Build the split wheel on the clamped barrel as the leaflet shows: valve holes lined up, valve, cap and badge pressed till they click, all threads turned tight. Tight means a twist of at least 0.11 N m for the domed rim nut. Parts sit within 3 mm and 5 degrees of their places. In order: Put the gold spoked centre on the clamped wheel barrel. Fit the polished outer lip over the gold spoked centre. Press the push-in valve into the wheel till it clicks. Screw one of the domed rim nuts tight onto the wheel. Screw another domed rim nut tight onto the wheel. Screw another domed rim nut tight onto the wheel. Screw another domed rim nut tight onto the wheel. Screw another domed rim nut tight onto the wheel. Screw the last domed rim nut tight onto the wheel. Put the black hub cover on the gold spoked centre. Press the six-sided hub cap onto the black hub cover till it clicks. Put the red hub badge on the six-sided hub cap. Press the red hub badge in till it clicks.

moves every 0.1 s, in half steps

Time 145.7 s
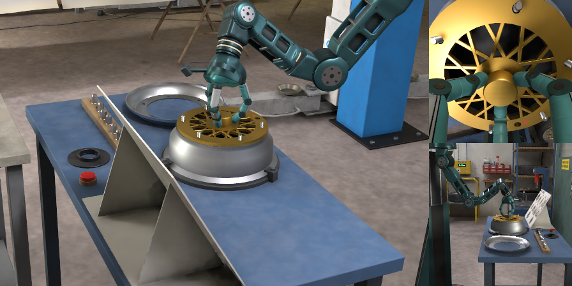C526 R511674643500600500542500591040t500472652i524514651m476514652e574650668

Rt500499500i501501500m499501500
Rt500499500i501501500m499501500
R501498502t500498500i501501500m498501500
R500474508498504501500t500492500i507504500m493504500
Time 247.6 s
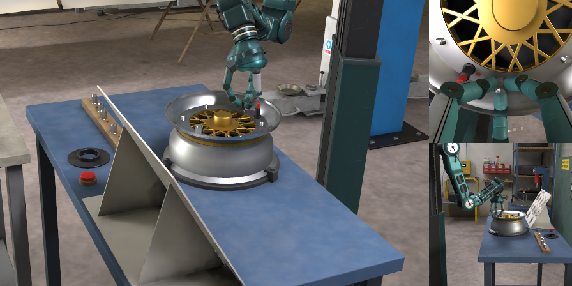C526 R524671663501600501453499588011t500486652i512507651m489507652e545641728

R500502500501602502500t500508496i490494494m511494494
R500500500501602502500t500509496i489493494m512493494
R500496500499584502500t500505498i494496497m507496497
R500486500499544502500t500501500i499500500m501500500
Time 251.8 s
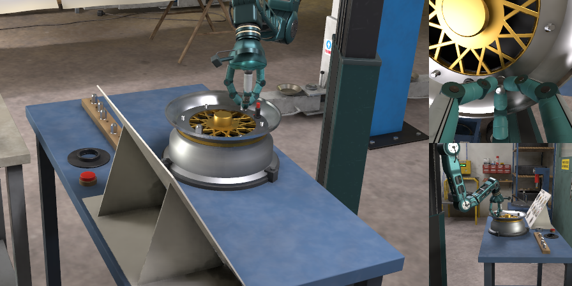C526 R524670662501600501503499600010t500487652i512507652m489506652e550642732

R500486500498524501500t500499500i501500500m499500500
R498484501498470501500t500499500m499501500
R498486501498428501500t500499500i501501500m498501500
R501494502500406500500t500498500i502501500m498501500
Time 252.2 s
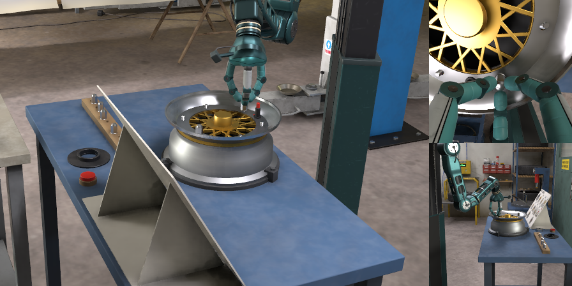C526 R524668663500600501490499600013t500485652i513507652m488507652e549642731

R500500500500402500500t500502501i499500501m501499501
R498510499500400500500t500503499i497498499m503498499
R498522499499404498500t500512494i485491491m515491491
R500520500499438498500t500502499i499499499m501499499
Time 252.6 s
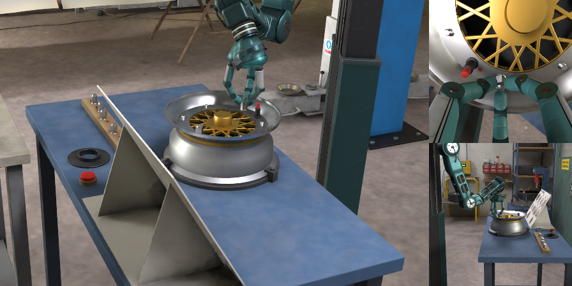C526 R524669662500600500428500569010t500487652i512507651m489507651e543640725

R498514501502480499500t500505498i494497497m507496497
R498512501502532499500t500506498i493496497
R500508500502574499500t500508497i491495496m509495496
R500506500500596500500t500508497i491495496m510494495
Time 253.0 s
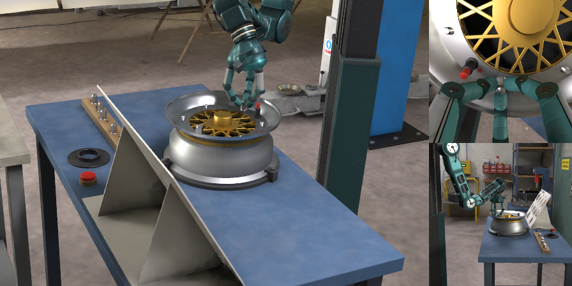C526 R524670662500600500437500578011t500487652i512507651m488507652e544640727

R498506501501602502500t500509496i489494495m511494494
R498506501501604502500t500510495i488493494m512493493
R500504500501600502500t500508496i490494495m510494495
R498496501500568500500t500503498i496498498m504498498
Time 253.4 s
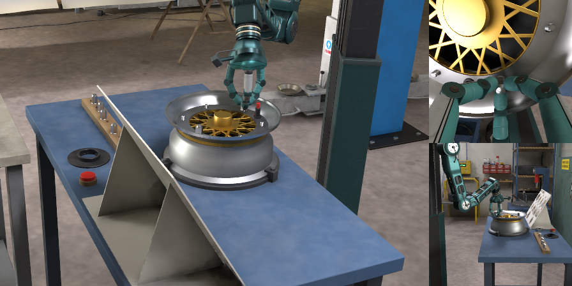C526 R524670662500600501503499600010t500487652i512507651m489506651e550642732

R498488501498524501500t500499500i501500500m499500500
R498484501498472501500t500499500i501501500m499501500
R501486502500430500500t500499500i502501500m499501500
R501492502500406500500t500498500i502501500m498501500
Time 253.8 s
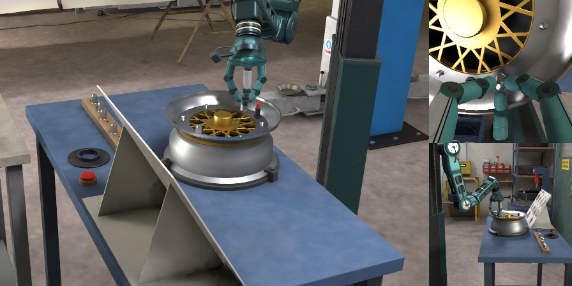C526 R524668663500600501491499600013t500485652i513508652m487507652e549642731

R499500498500400500500t500502501i499500501m501500501
R498512499500400500500t500503499i497498499m503498499
R498522499499404498500t500513494i485491492m516491491
R500518500499436498500t500501500i501500500m500500501
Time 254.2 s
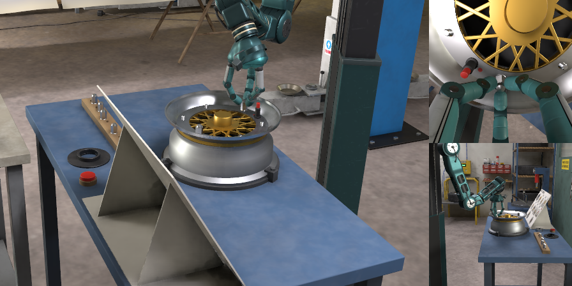C526 R524669662500600500428499570011t500486652i512507651m488507652e543640725

R498512501t500506498i494496497m507496497
Rt500507497i493496496m508495496
Rt500508496i490495495m509495494
Rt500509496i490494495m510494494
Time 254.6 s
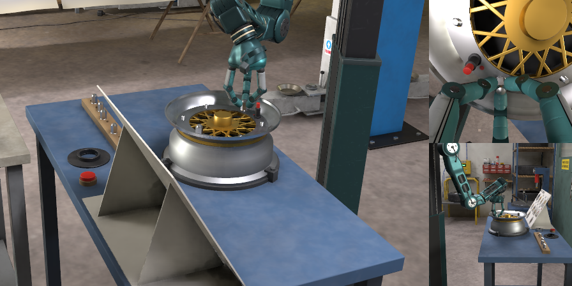C526 R524671662500600500420500561011t500487652i512507651m489507652e542639724

Rt500509496i489494495m511494494
R498504501500506500500t500510495i488493494m512493493
R498504501500538500500t500511495m513493493
R498504501501574502500t500512494i487492493m514492492
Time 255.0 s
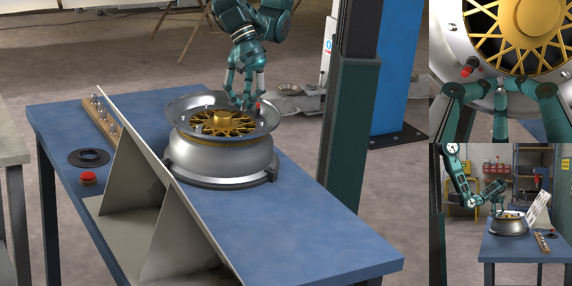C526 R524671662501600500431500573010t500487652i512507651m489507651e543640725

R500504500502596501500i486492492m515491491
R499504502501602502500t500513493i485491491m516491490
R499504502501604502500t500514493i484491491m517490490
R499502502501600502500t500512494i486492492m514492492
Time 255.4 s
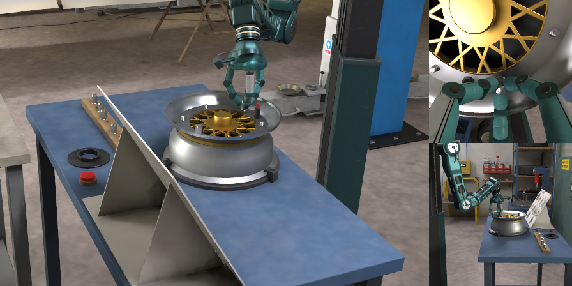C526 R524671662500600501495499600010t500487652i512507651m489506651e549642732

R498494501498566501500t500505498i495497497m505497497
R499484502498524501500t500499500i501500500m499500500
R499482502498472501500t500499500i501501500m499501500
R500484500500430500500t500499499i502501500m499501500
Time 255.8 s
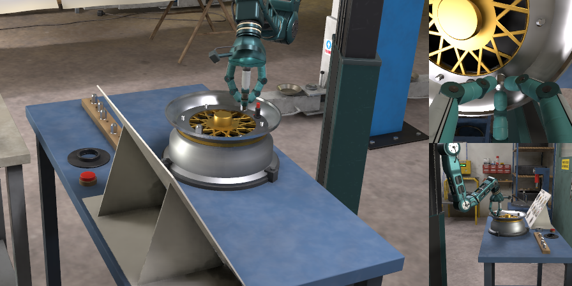C526 R524668663500600500499500600012t500485652i513507651m488507652e550642732

R500494500500406500500t500498500i502501500m498501500
R498500499500400500500t500500501i500500501m501500501
R498512499500400500500t500502499i498499499m502499499
R499522498499404498500t500513493i486492492m515491491
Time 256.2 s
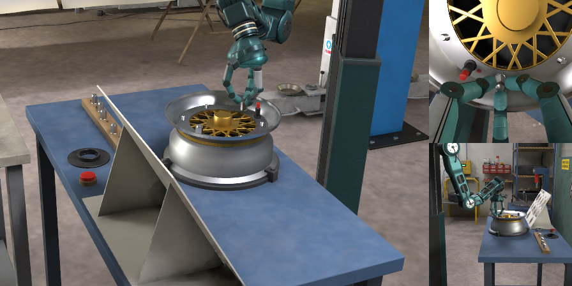C526 R524669662500600501434499575013t500485652i513508651m488507652e544640727

R500518500499436498500t500501500i498499501m500500501
R498510501499480498500t500506498i493496497m508495496
R498508501502534499500t500517492i480488487m522487486
R500506500502574501500t500528482i468482472m533481471
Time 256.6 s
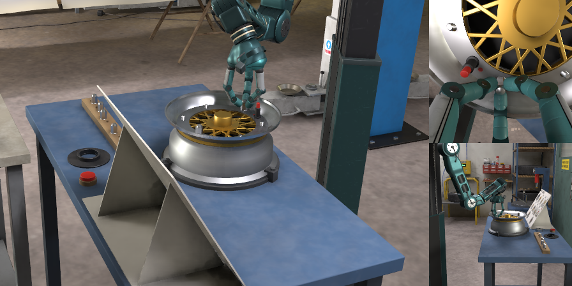C526 R524671662500600501431500573009t500487652i511507651m489506651e543640725

R500504500501596502500t500525484i471484477m530483475
R501504502499602502500t500522486i474485480m527484478
R499502502498604501500t500521487i475486481m526485480
R498502501500600500500t500517490i479488486m521488485
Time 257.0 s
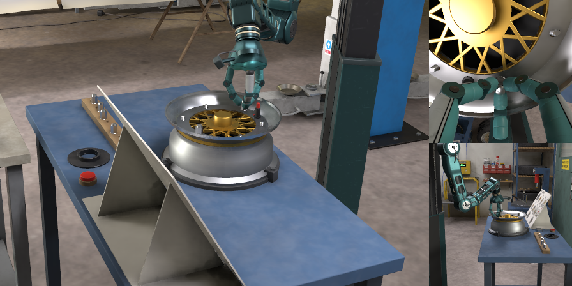C526 R524671662501600501495500600009t500487651i511506651m489506651e549642732

R500494500501568502500t500507497i492495496m509495496
R501484502499524502500t500499500i501500500m500500501
R498482501498470501500m499500500
R498484501498430501500t500499499i501501499m499501499
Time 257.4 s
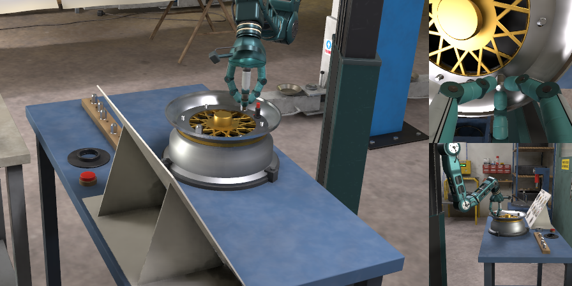C526 R524668662500600501498499600012t500486652i512507651m488507652e550642732

R498492501500408500500t500499500i502501500m498501499
R500500500500402500500t500501501i501501502m501500501
R499512498500400500500t500502501i499499502
R499522498499404498500
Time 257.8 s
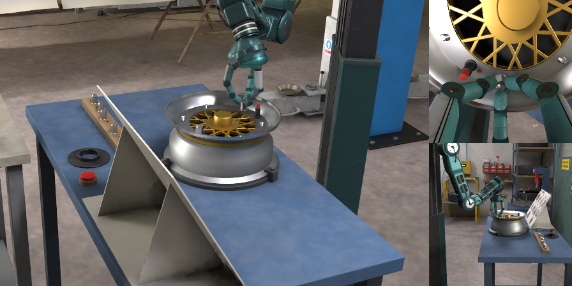C526 R524669663499600500434499575013t500486653i514508653m488507653e545641727

R498518501499436498500t500504498i496497497m505497497
R498508501499478498500t500506497i493496496m508495495
R498502501500532500500t500509496i491495495m511494494
R500502500502574501500t500509496i490495495
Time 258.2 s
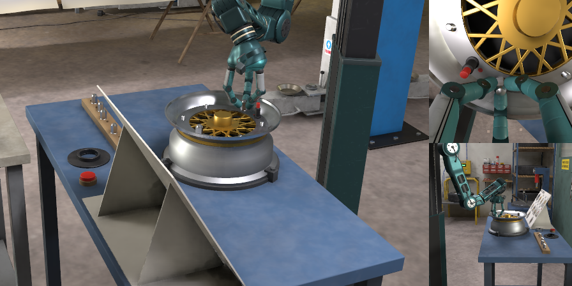C526 R524671662500600500432500573011t500487652i512507652m489507652e543640726

R500500500501596502500t500510496i490494495m512493494
R498500501500600500500t500511495i489493494m513493493
R499500502498602501500i488493493m514492492
R499500502501596502500t500510496i490494495m511493494
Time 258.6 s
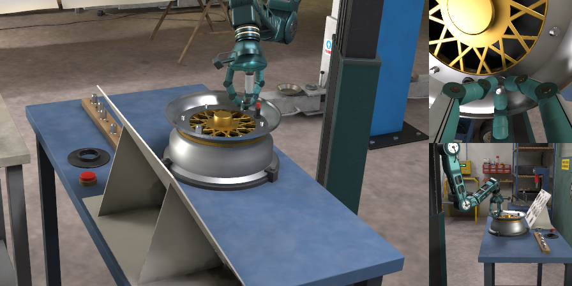C526 R524671662501600501496499600010t500487652i512507652m489506652e549642732

R498492501499564502500t500504498i496498498m504497498
R499482502499520502500t500499500i501500500m499500500
R499480502500468500500i501501500
R500486500500428500500t500499499i502501499m499501499
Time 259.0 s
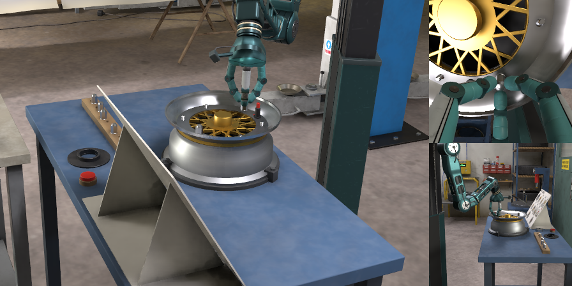C526 R524668663500600500499500600012t500485653i513508652m488507652e550642732

R500496500500406500500t500498500i503502500m498501500
R500500500500400500500t500502500i499499501m501500500
R499510498499398498500t500504499i497498499m504498498
R499522498499404498500t500513494i485491492m516491491
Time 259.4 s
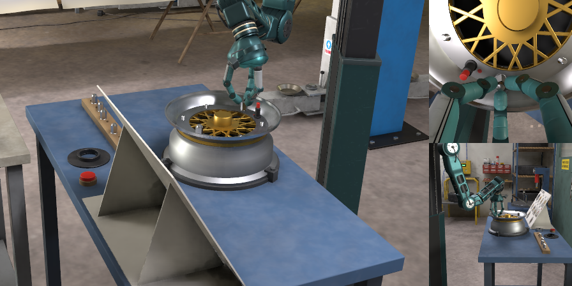C526 R524669662500600500434500575011t500487652i513507652m489507652e545640727

R498520501502436499500t500500501i500500501m499500500
Rt500505498i494497498m506497498
Rt500506497i493496497
Rt500509496i490494495m508495496
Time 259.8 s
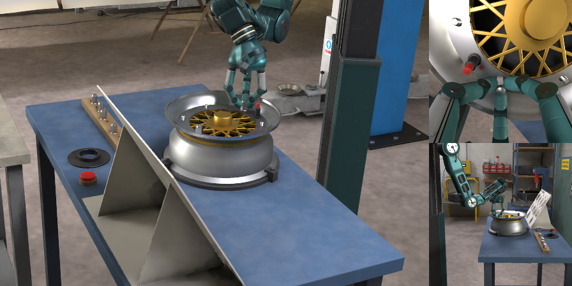C526 R524671663500600501420499561011t500487652i513507652m489507652e542639724

R498504501500502500500t500509496i490494495m509495495
Rm511494495
R498504501500506500500t500510495i489493494m511493494
R498504501500538500500t500511495i487493493m512493494
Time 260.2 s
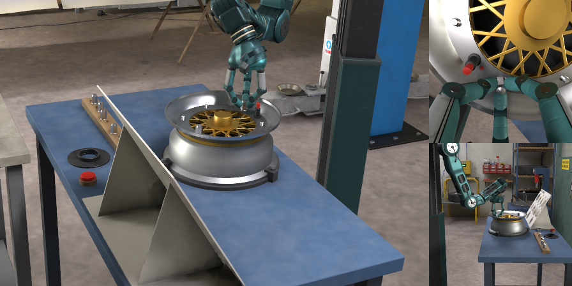C526 R524671663500600500422500563010t500487652i512507652m489506651e542639725

R498504501500574500500t500512494i486492492m513492493
R500504500501596502500t500513494m514492492
R500504500501602502500t500514493i485491491m515491491
R498504501500604500500t500515492i484490490m516491490
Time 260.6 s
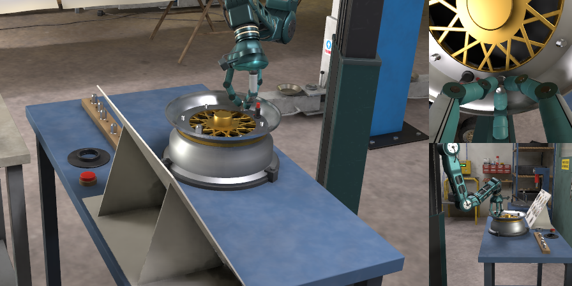C526 R525671662500600501477499597010t500487652i512507652m489506651e548642731

R498502501500600500500t500512494i487492492m513492492
R498494501501568502500t500504498i495497498m505497498
R498486501499524502500t500499500i501500500m499500500
R498484501498470501500t500499500i501501500
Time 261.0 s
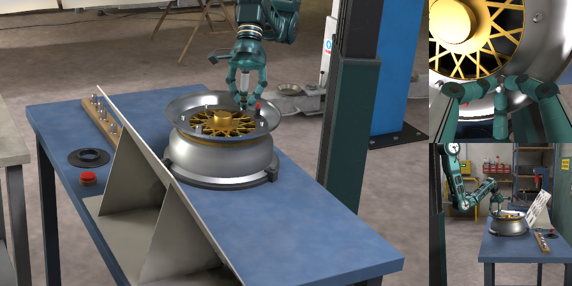C526 R524670662500600501512499599013t500485653i513508652m488507652e551643733

R499484502498428501500t500499499i501501499m499501499
R499492502500406500500t500498500i502501500m498501500
R499500498500400500500t500502500i499499501m501500501
R499512496499400498500t500503499i497498499m503499499
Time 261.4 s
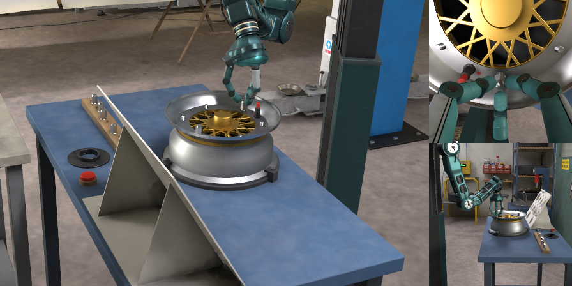C526 R524668663499600500448499586014t500485652i514508652m487507652e546641729

R499522498499404498500t500513494i485491491m515491491
R498518501500436500500t500501500i499499500m501499500
R498512501502480499500t500505498i494496497m506496497
R498512501502534499500t500506498i493496497m507496497
